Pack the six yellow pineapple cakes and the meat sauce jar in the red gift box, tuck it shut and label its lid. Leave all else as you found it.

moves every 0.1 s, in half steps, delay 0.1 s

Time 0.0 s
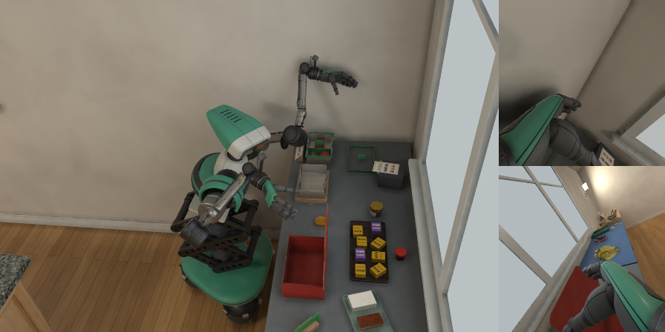C540 R510822575593531479480496402096t515488623i521606624m504606625r487607622l472604602e410855573 L584813750551543425417504445096t515512623i521394624m504394625r487393622l472396602e520853716

hold
R498496501 L498496501
R496488501e496488501 L496486501e499494504
R494476502499500498500e490474503 L494476502499500498500e499486509
R494466502e487460504 L492464502e492476509
R494460502e483448506 L492460502e490468507
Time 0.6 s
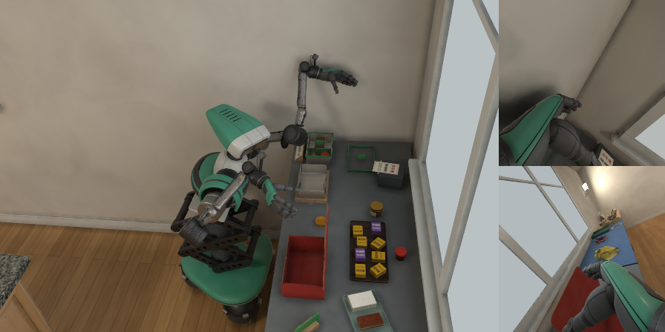C540 R510820575593531479480496402096t515488623i521606624m504606625r487607622l472604602e409853574 L583810750551543425417504445096t515512623i521394624m504394625r487393622l472396602e520852717

R496452499e482438508 L496452501e486460509
R496446499e480430511 L498448501e487456511
R498444501500500500500e481426512 L500444500500500500500e487454513
R501450502e482432510 L500450500e486456509
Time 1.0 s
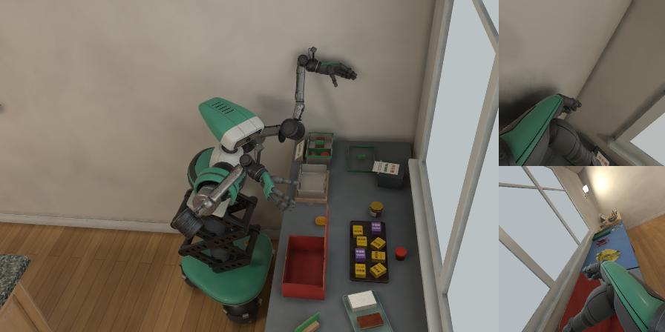C540 R509809575593530479480495402096t515488623i521606624m504606625r487607622l472604602e405837576 L582799750551542425417504445096t515512623i521394624m504394625r487393622l472396602e517841720

R500456500e483438507 L500456500e485458507
R499458498e483440507 L500460500e485460505
R497458499e485440507 L498458501e485460505
R498458501e485438507 L499458503e485458505
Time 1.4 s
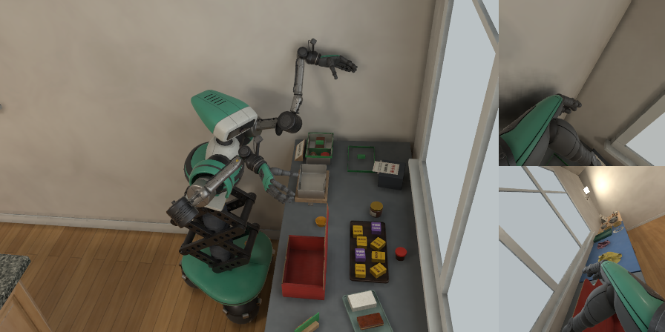C540 R509799575593530479480495402096t515488623i521606624m504606625r487607622l472604602e401824578 L582789750551542425417504445096t515512623i521394624m504394625r487393622l472396602e514833721

R501452502e486434509 L501454502e485454507
R500454500e486436509 L500454500e485456507
R500458500e488440508 L502458499e487460506
R500460500e489442506 L500460500e487460504
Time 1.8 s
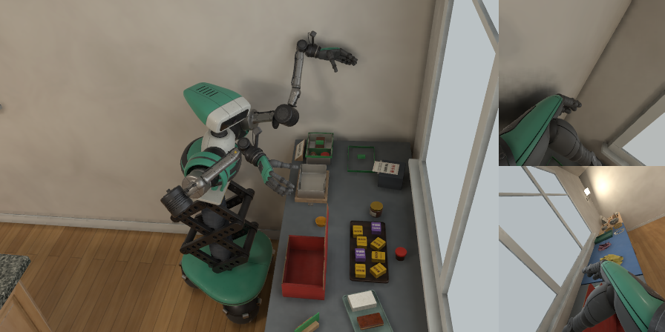C540 R509790575593530479480495402096t515488623i521606624m504606625r487607622l472604602e399811580 L582780750551542425417505445096t515512623i521394624m504394625r487393622l472396602e511824723

R500458500e490440507 L502458499e487458506
R500456500e490440507 L500456500e487458506
R500454500e492440507 L500456500e488458508
R500452500e492438507 L500454500e487456506
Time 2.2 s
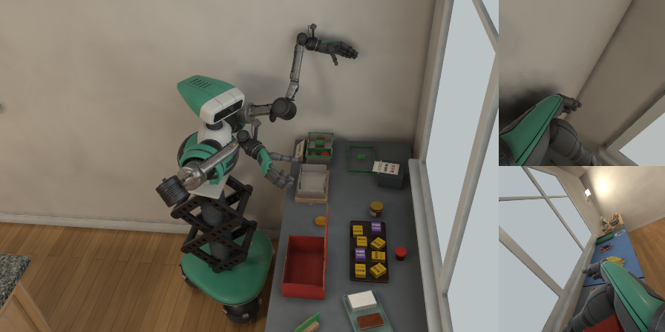C540 R509783575593530479480496402096t515488623i521606624m504606625r487607622l472604602e397802581 L582773750551542425417504445096t515512623i521394624m504394625r487393622l472396602e509817724

R500452500e492438507 L502454499e487454506
R502454499e494440506 L502456499e490456507
R502456499e496442506 L502456499e490456507
R502454499e496442506 L502454499e490456509
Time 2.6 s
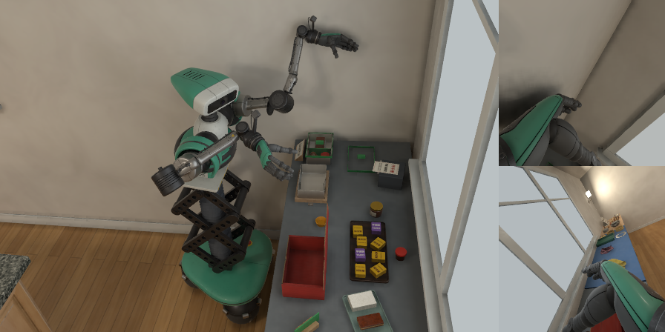C540 R509772575593530479480496402096t515488623i521606624m504606625r487607622l472604602e395787582 L582762750551542425417505445096t515512623i521394624m504394625r487393622l472396602e506806726

R500454500e496442506 L502454499e492456507
R500454500e496442506 L500456500e492456507
R500454500e497442505 L500454500e492456507
R502452499e499442504 L502452499e493454511
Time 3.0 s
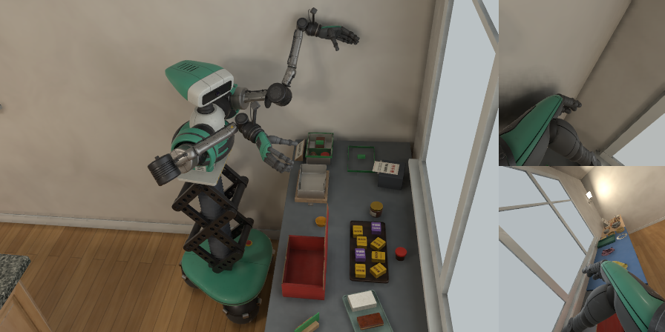C540 R510764575593530480480496402096t515488623i521606624m504606625r487607622l472604602e394778583 L583754750551542425417504445096t515512623i521394624m504394625r487393622l472396602e505799727

R502454499e499444504 L502454499501500502500e495456510
R502456499e499448503 L502458499e494458508
R502462499501500502500e500452500 L503464501e496464506
R502468499e501458497 L502470499e497470503
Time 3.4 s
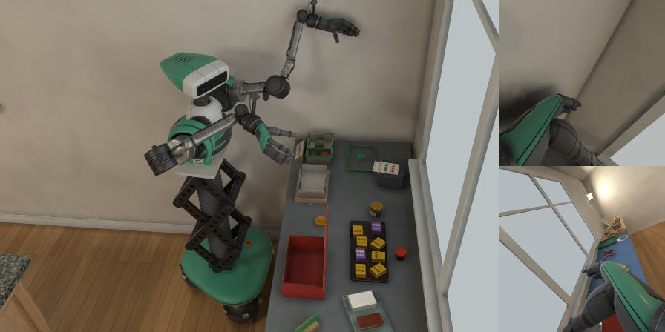C540 R510754575593531480480496402096t515488623i521606624m504606625r487607622l472604602e394765584 L583744750551543426417504445096t515512623i521394624m504394625r487393622l472396602e503789729

R502478499e501472497 L502478499e499480504
Re502486499 L502488499e502492506
Le502502506
hold
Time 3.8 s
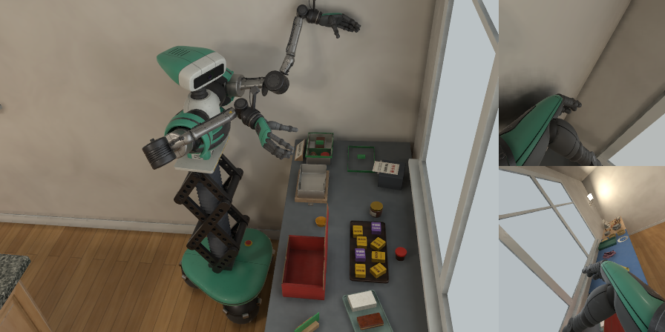C540 R510751575593531480480496402096t515488623i521606624m504606625r487607622l472604602e394761584 L583741750551543426417504445096t515512623i521394624m504394625r487393622l472396602e503787730

R500496500 L500498500
hold
hold
hold
B502497495
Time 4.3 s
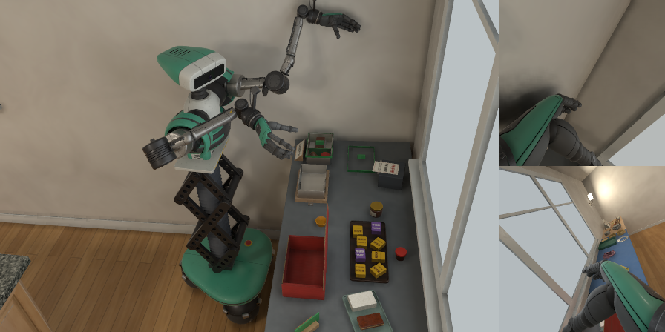C540 R510751575593531480480496402096t515488623i521606624m504606625r487607622l472604602e394761584 L584741750551543426417504445096t515512623i521394624m504394625r487393622l472396602e503787730

B505491485
B510482472
B515473460
B519465448
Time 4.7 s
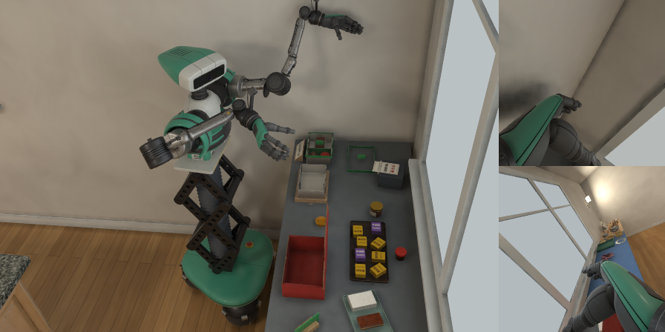C540 R506750570592531476476495403096t515488623i521606624m504606625r487607622l472604602e391761581 L586741742548542423415504448096t515512623i521394624m504394625r487393622l472396602e505787723

B522459438
B525453429
B527449423
B527446419
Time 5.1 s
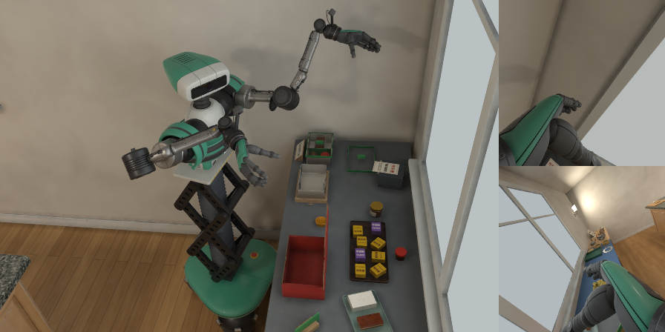C540 R484751533586531459458496409096t515488623i521606624m504606625r487607622l472604602e369761566 L595741686533543416406504466096t515512623i521394624m504394625r487393622l472396602e512787679

B527445417
B528445417
B527447419
B526450423
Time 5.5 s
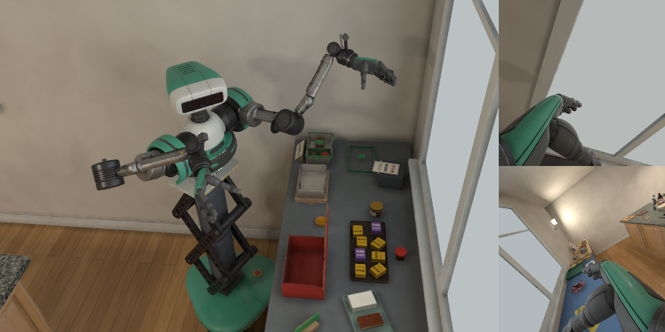C540 R452751501576531443441496420096t515488623i521606624m504606625r487607622l472604602e350761558 L592741629515543411401504485096t515512623i521394624m504394625r487393622l472396602e510787645

B524454430
B522460439
B518466449
B514474460
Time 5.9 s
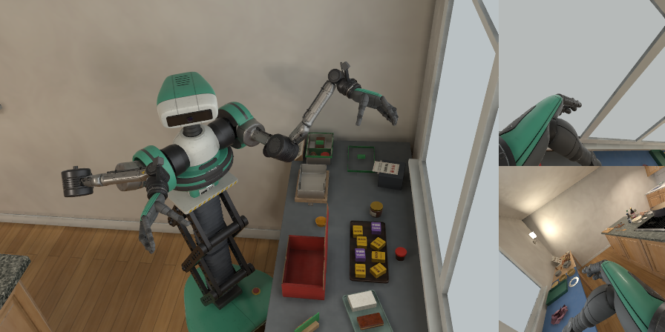C540 R415751476563531429426496433096t515488623i521606624m504606625r487607622l472604602e327761553 L577741574497543410400504505096t515512623i521394624m504394625r487393622l472396602e501787606

B510483473
B505492486
hold
hold
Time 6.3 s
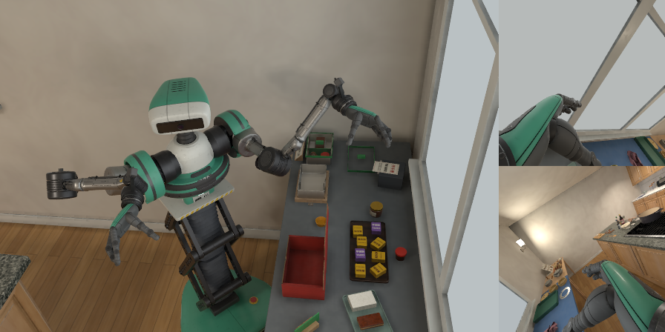C540 R397751468556531424420496440096t515488623i521606624m504606625r487607622l472604602e316761553 L567741551490543410401504514096t515512623i521394624m504394625r487393622l472396602e495787591

hold
hold
hold
hold
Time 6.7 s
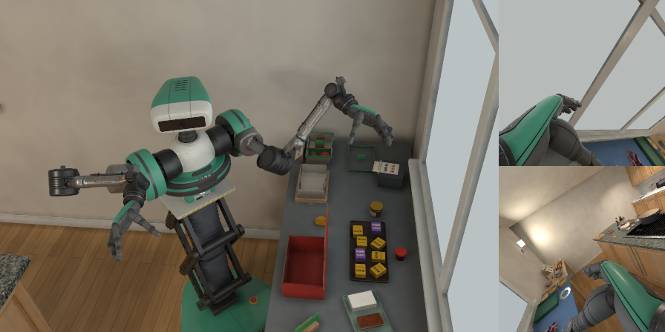C540 R399750471556531423420496440096t515488623i521606624m504606625r487607622l472604602e317761553 L569741554489543410401504514096t515512623i521394624m504394625r487393622l472396602e495787591

hold
hold
hold
hold
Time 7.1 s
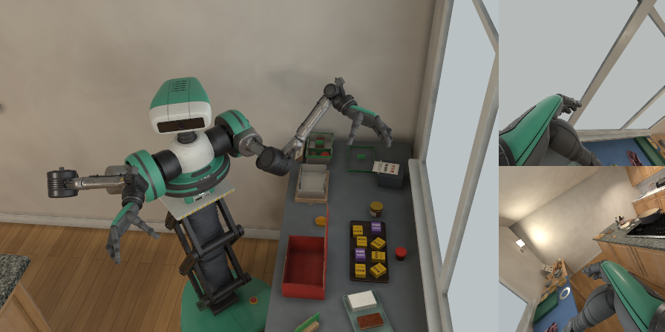C540 R398751470556531424420496440096t515488623i521606624m504606625r487607622l472604602e316761553 L568741553489543410401504514096t515512623i521394624m504394625r487393622l472396602e495787591

hold
Lr500504501
Li501500500m501500500r500524499l501512505
Li502500500m502500500r501558481l504543504
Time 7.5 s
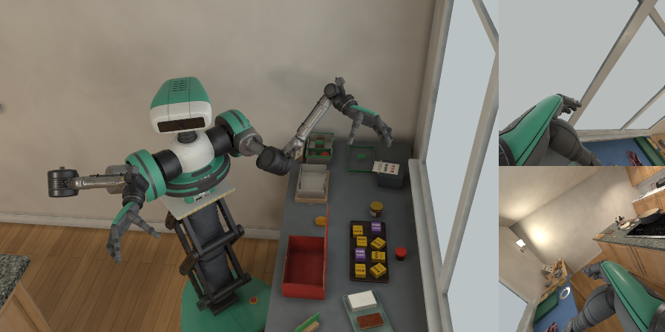C540 R398751470556531424420496440096t515488623i521606624m504606625r487607622l472604602e316761553 L568741553489543410401504514096t515512623i521394624m504394625r488396622l472396602e495787591

Li502500500r502559455l507562480
Lr502536451l505549456
Lr501510469l503521458
Ll500501477
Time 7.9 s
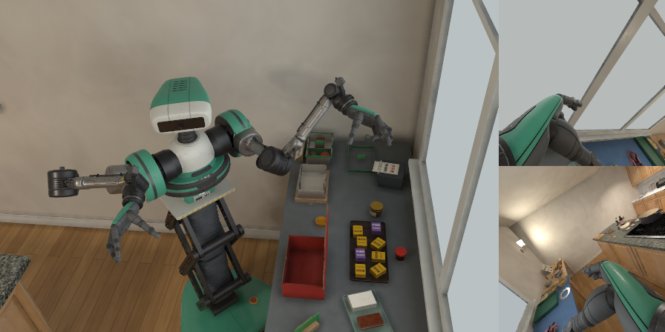C540 R398750470556531424420496440096t515488623i521606624m504606625r487607622l472604602e316761553 L568741553489543410401504514096t515512623i523394624m506394625r489460575l478462574e495787591

Lr501500498l501499495
Lr501500498l501500498
L501496504499500498500l501500498
L506490511500500494500r500500498l500499497
L511482520500500487500r500500498l500500499e518502511
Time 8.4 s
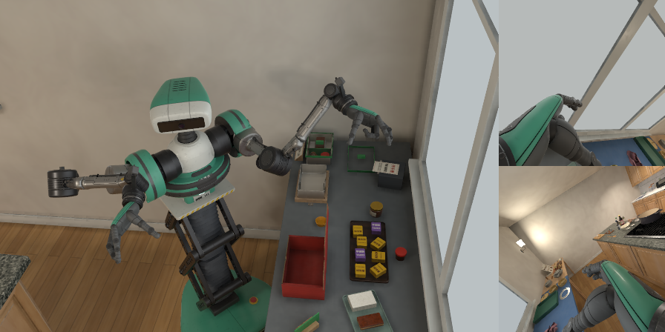C540 R398751470556531424420496440096t515488623i521606624m504606625r487607622l472604602e316761553 L568740553490543410401504514096t515512623i523394624m506394625r490461569l479462561e495787591

L513474527500500481500l500500499e526502515
L517468534501500477500r500500498e532504521
L519460544503498470500e538504526
L519452551505498465500r500499499e545506534
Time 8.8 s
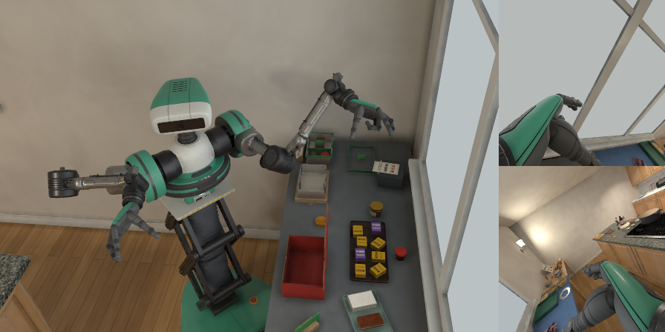C540 R398751470556531424420496440096t515488623i521606624m504606625r487607622l472604602e317761553 L571736558495544410402516514096t515512623i523394624m506394625r490461567l479461559e499787594

L517452558505500458500e548504537
L515448560509500455500e550504545
L513452561513500450500e555512554
L508450558518500446500e561506566
